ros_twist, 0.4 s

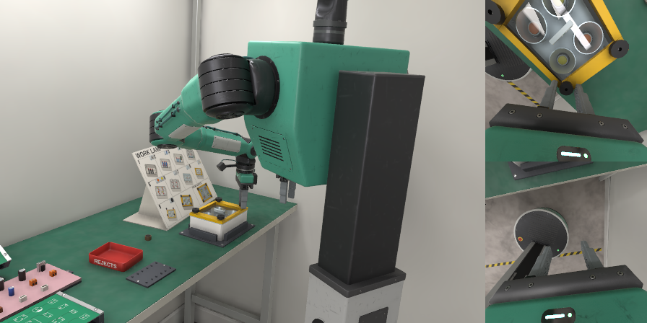R 345 -151 180, 0 0 -100, 50 -87 0, 56. L 548 -107 95, 0 1 -100, 93 -36 -1, 33. Base. Camera -737 696 635, 83 -51 -24, -51 -86 6

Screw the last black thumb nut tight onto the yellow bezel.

right_twist: {linear: {x: 0.000, y: 0.000, z: 0.000}, angular: {x: 0.00, y: 0.00, z: 0.00}}
right_gripper: {position: 0.056}
left_twist: {linear: {x: 0.000, y: -0.001, z: 0.001}, angular: {x: -0.02, y: 0.01, z: -1.53}}
left_gripper: {position: 0.000}
cmd_vel: {linear: {x: 0.000, y: 0.000}, angular: {z: 0.000}}
